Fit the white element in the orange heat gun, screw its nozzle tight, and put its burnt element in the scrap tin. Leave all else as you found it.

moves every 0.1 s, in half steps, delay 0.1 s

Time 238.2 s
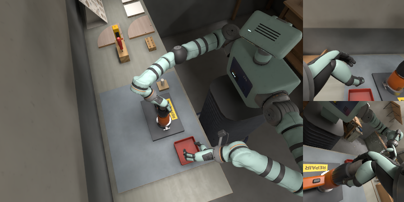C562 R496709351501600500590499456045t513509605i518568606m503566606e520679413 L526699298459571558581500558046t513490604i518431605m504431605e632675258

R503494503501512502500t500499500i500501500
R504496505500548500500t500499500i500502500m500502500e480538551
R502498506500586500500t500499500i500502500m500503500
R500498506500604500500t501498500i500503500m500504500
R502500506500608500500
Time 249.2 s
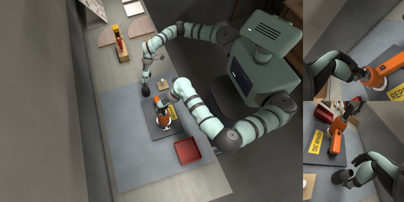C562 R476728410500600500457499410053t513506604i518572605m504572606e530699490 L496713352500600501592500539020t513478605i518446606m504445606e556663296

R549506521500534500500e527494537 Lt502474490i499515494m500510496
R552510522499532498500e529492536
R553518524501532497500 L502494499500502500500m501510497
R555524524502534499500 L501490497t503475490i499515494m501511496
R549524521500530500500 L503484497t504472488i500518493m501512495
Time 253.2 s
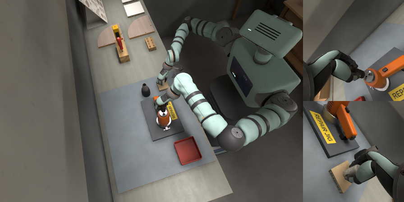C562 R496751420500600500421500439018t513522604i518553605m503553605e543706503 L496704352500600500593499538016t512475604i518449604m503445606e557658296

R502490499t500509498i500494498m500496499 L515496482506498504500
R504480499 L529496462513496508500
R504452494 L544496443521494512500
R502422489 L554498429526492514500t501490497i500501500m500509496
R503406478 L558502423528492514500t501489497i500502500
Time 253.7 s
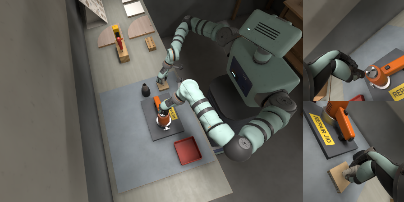C562 R496744419500600500421500439018t513522604i518552605m503552605e541700503 L503704343493599513591502541016t512475604i518449604m503445606e569663280

R504402467500502500500t501510498i499494499 L558506423528492514500t501488496i499503499m501510496e596546415
R502402461t501512497i499493498 L553514427529492516500t500488496i499504499m501511496
R501404460t501513497i499492498m500495498 L551524432529492516500
R502410449i499491497 L548534437526492514500
R504420437 L547546440526492514500
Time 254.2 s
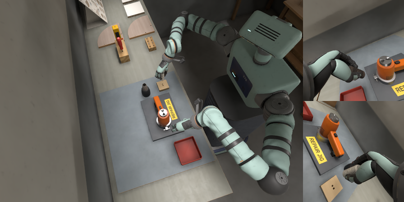C562 R496718409500600500420500440017t513523604i518553605m503552605e530688493 L516709324476590537587503549015t513475604i517450604m503446606e598674260

R503440423m501495498 L544558443529492516500
R503460410 L541564448529492516500
R505478410500502500500e456496407 L537566454526494514500
R503494416 L533562461523494513500
R501502417 L529556469520494510500e548532498
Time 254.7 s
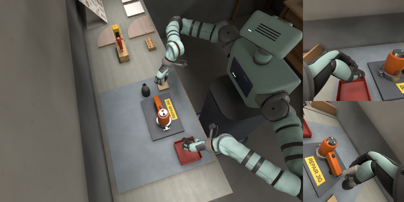C562 R496707386501600500420501441017t513522604i517552605m504552605e517684469 L527725309461573556583502555015t513475604i517450604m503446606e624676257

R503504410 L526546476515496507500e550560498
R505504403 L519530481511496507500t498491498i501500500m501509497e544562500
R504506401 L513514489e524538502
R503506410 L506502498
R503502434 Lm500509496
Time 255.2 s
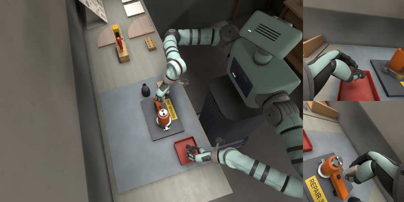C562 R497708359501600501419501441017t513522604i517552605m504552605e513684443 L531734304455564563582500558015t513476604i518450604m504446606e632686257

R502502461
R501500485
hold
hold
hold
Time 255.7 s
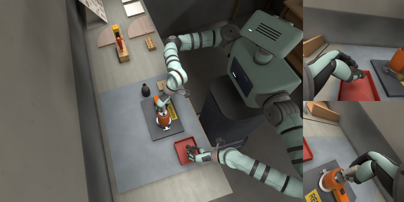C562 R497709351500600500420500441017t513522604i517552605m504552605e513684438 L531734304455564563582500558015t513476605i518450604m503446606e632687257

hold
hold
R500496506 L501498504
L502496506
hold
hold
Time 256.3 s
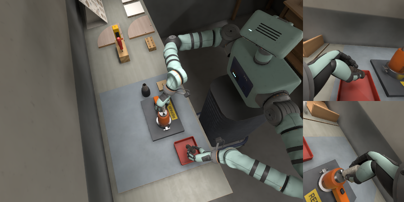C562 R497709351500600500420500441017t513522604i517552605m504552605e513684438 L531734305455564563581500558015t513476605i518450604m503446606e632687257

R501502504t502514496
R501506502502498499500
R500508500504498499500
R500506500
R501504502
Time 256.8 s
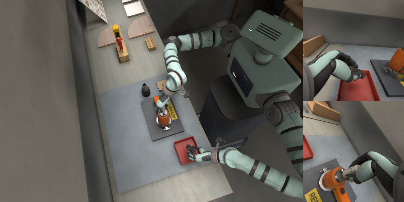C562 R496711351501600502420502440017t513523604i517552605m504552605e513685437 L531734305455564563581500558015t513476605i518450604m503446606e632687257

R501504504
R501504504
R501504504
R503504501
R503502501 Lt500490497i499500500
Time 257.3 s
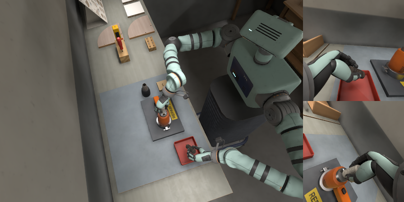C562 R496714351501600502420502440017t513523604i517552605m504552605e513686438 L531734305455564563582500558015t513476605i518450604m503446606e632687257

hold
R501498504
hold
hold
R503500501t501517495i500490497m500494498
R503504501t502527489i500483493m500490496
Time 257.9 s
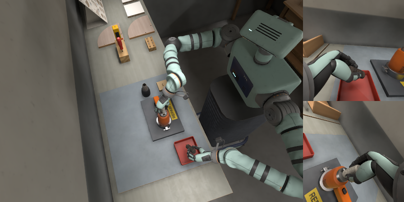C562 R496714351501600502420502440017t513523604i517552605m504552605e513687438 L531734305455564563582500558015t513475604i517449605m503446606e632687257

R501508504t503534484i499478490m500488494
R501510504
R501512504t504534484i497478490m501487494
R501516502t504533484 L501498502
R499520503m502486494
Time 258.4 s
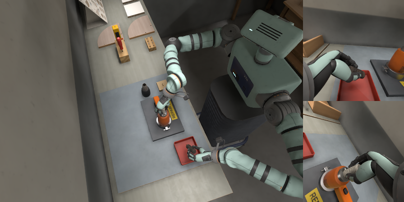C562 R496716351500600501420501440014t513524604i520551605m502552605e514688438 L531734305455564563581500558015t513475604i517449605m503446606e632687257

R499522503m502487495
R499522503
hold
hold
R499514503
R499506503
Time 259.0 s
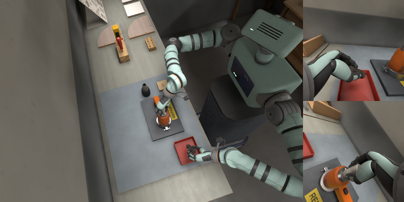C562 R496716351500600501420501440014t513524604i519551605m503552605e514688438 L531734305455564563581500558015t513475604i517449605m503446606e632687257

R499498503
R501492504
R501492504
Lt498491498
hold
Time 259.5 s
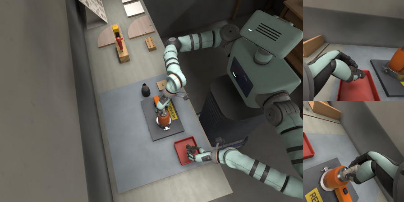C562 R496715351501600502420502440015t513524604i519550605m503552605e513687438 L531734304455564563582500558015t513475604i517449605m503446606e632687257

hold
R501494502500498500500t502526490i497484493m501490496
R501496502t501510498i499494498m500497499
Rt500499500i501500500m500501500
R501492504i501501500
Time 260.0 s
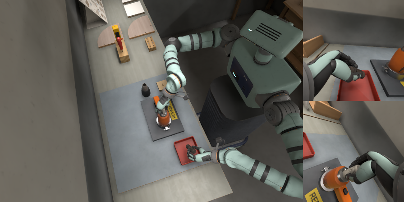C562 R496715351501600502421502439017t513522605i518551605m503552606e513687438 L531734305455564563582500558016t513476605i517449605m503446606e632687257

R501470504t500499500i501502500m500502500
R500444506t500499500i500502500m500502500
R495426516500496500500t500496500i500506500m500506500
R486426532500490500500t500491500i500511500m500511500e498472520
R471456558499480498500t500487500i499516500m500515500e497504547
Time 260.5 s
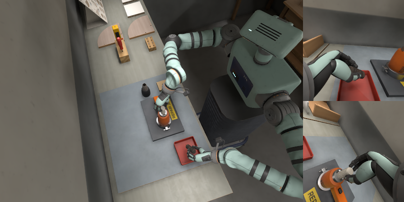C562 R495703353501600502422502437026t513518605i520557606m503557606e513680440 L531734304455564563582500558016t513476605i517449605m503446606e632687257

R458490582498470501500t500485500i499517500m500517500e497532573
R453506592498468501500t500486500i499515500m500515500e503542577
R455512591500468500500m500510499
R458518586500468500500
R460528581498470501500i499501500
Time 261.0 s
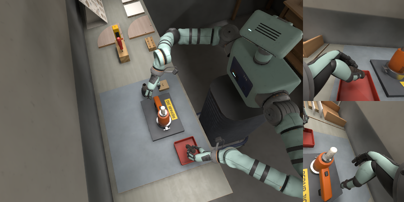C562 R483702376501600501443501418067t513499605i519579606m503579606e515689461 L531734305455564563582500558016t513476605i517449605m503446606e632687257

R462536574498472501500
R464544569500474500500
R469550563500478500500
R473554558501480502500
R474558555501480502500
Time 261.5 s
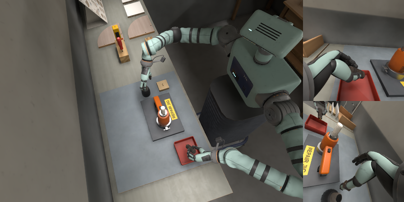C562 R473714395500600500465500407068t513498605i518579606m503580605e520700472 L531734305455564563582500558016t513476605i517449605m503446606e632687257

R476556553500482500500
R480544541500486500500
R486530528501490502500
R494512515
hold
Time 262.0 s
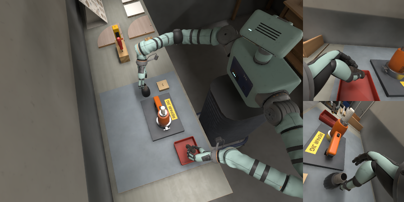C562 R468727406500600499478499403068t513498605i518579606m503580605e523706475 L531734305455564562582500558016t513476605i517449605m503446606e632687257

hold
hold
hold
hold
R504496499
hold
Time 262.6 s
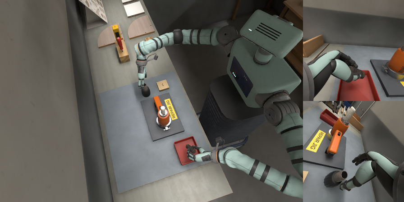C562 R468727406500600500478500403068t513498605i518579606m503580605e523706475 L531734305455564562581500558016t513476605i517449605m503446606e632687257

hold
hold
R499518504t500504500i500497500m500495500
R498540507499498498500
R498556507t500504500i500497500m500495500e509538490
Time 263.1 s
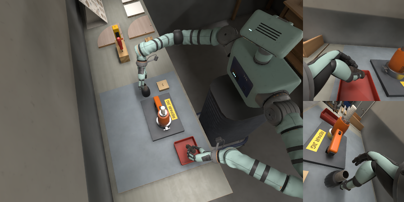C562 R467731406500600500478500402063t513501605i518577606m503576605e523708475 L531734305455564562581500558016t513476605i517449605m503446606e632687257

R499566504t500504500i500497500m500495500
R501562502i500497500m500495500
R503552501t500504500i500497500m500495500
R503536501i500497500m500495500
R503522501t499504500i500497500m500495500
